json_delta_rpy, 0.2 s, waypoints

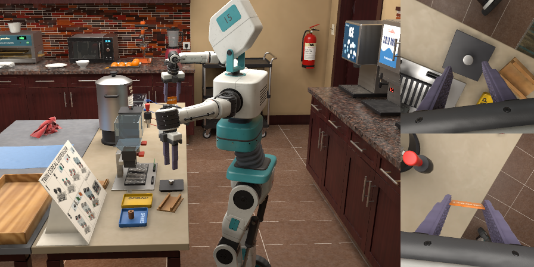R 546 -367 1065, 14 -15 -98, -74 -67 0, 63. L 309 236 915, 0 0 -100, -81 59 0, 58. Base. Camera -427 1995 1713, 30 -90 -32, -95 -32 0

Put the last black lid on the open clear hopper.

{"right": {"position": {"x": -0.1, "y": 0.0, "z": 0.0}, "grip": 0.44}, "left": {"position": {"x": -2.3, "y": 2.2, "z": -31.0}, "rotation": {"roll": 0.0, "pitch": 0.0, "yaw": -2.0}}}
